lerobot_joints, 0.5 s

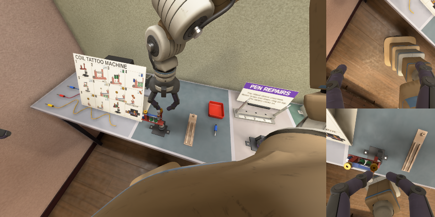R joints 141 9 -126 118 -44 31 -46, 321 -129 1018, 0 0 -100, -45 -89 0, 24, tips 0 -23 147, 0 18 146. L joints 163 38 -124 119 -82 54 -113, 284 299 1165, 0 0 -100, 0 -100 0, 126, tips 0 75 146, 0 -74 147. Torso joints 496. Base. Camera 90 -27 1357, 55 -23 -81, -38 -92 0
{"right_j1.pos": 140.7, "right_j2.pos": 8.8, "right_j3.pos": -126.0, "right_j4.pos": 118.2, "right_j5.pos": -44.1, "right_j6.pos": 31.5, "right_j7.pos": -46.3, "right_grip.pos": 19, "right_thumb_x.pos": 0.0, "right_thumb_y.pos": -22.8, "right_thumb_z.pos": 146.8, "right_index_x.pos": 0.0, "right_index_y.pos": 17.7, "right_index_z.pos": 145.9, "left_j1.pos": 163.1, "left_j2.pos": 38.2, "left_j3.pos": -123.6, "left_j4.pos": 118.6, "left_j5.pos": -82.4, "left_j6.pos": 53.8, "left_j7.pos": -113.0, "left_grip.pos": 100, "left_thumb_x.pos": 0.0, "left_thumb_y.pos": 74.6, "left_thumb_z.pos": 146.0, "left_index_x.pos": 0.0, "left_index_y.pos": -74.0, "left_index_z.pos": 146.6, "t1.pos": 496.4, "forward.pos": 0.0, "left.pos": 0.0, "turn_left.pos": 0.0}

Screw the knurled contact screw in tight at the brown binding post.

{"right_j1.pos": 141.3, "right_j2.pos": 8.2, "right_j3.pos": -128.3, "right_j4.pos": 117.3, "right_j5.pos": -42.3, "right_j6.pos": 32.0, "right_j7.pos": -101.3, "right_grip.pos": 14, "right_thumb_x.pos": 0.0, "right_thumb_y.pos": -17.3, "right_thumb_z.pos": 145.5, "right_index_x.pos": 0.0, "right_index_y.pos": 17.1, "right_index_z.pos": 145.5, "left_j1.pos": 163.1, "left_j2.pos": 38.3, "left_j3.pos": -123.5, "left_j4.pos": 118.7, "left_j5.pos": -82.3, "left_j6.pos": 53.7, "left_j7.pos": -112.8, "left_grip.pos": 100, "left_thumb_x.pos": 0.0, "left_thumb_y.pos": 74.6, "left_thumb_z.pos": 146.0, "left_index_x.pos": 0.0, "left_index_y.pos": -74.0, "left_index_z.pos": 146.6, "t1.pos": 497.2, "forward.pos": -0.2, "left.pos": -0.2, "turn_left.pos": 0.0}
